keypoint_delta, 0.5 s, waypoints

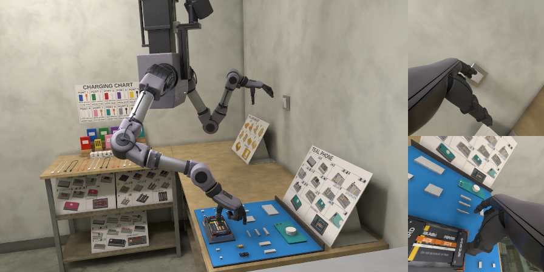R 76 587 1106, 0 100 0, 99 0 -11, 52, tips 15 3 124, 25 96 126, 5 44 74, -11 40 66, -27 38 59. L 333 221 1894, 38 91 18, -92 35 17, 96, tips 15 12 123, 26 -105 124, 5 -106 125, -16 -106 122, -40 -102 103. Base. Camera 665, -1 22 98, 100 5 0

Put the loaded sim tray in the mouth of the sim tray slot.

R503500486534501511466500486t500521485i498479484m500500500r500500500l500500499 L500500501500500499500500498t500500500i500500500m500500500 B500500500
